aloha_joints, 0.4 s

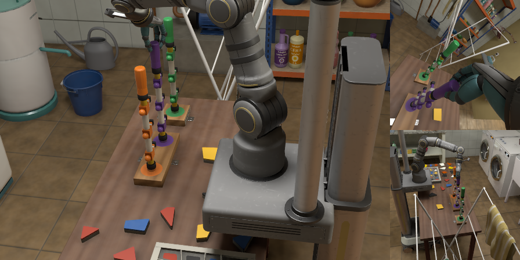R joints 37 13 13 91 -41 79 100, 391 -273 368, 1 0 -100, -42 -91 0, 21, tips 13 23 104, 20 56 105, 4 56 105. Torso joints 589. Base. Camera -20 1079 1069, 18 -79 -58, -98 -19 -4
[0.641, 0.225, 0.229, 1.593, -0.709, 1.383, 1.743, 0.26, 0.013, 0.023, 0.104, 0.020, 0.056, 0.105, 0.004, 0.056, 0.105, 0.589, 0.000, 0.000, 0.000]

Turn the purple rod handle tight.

[0.591, 0.553, 0.177, 1.130, -0.590, 1.890, 2.252, 0.07, 0.018, 0.055, 0.089, 0.017, 0.037, 0.098, 0.004, 0.040, 0.098, 0.588, 0.000, 0.000, 0.000]
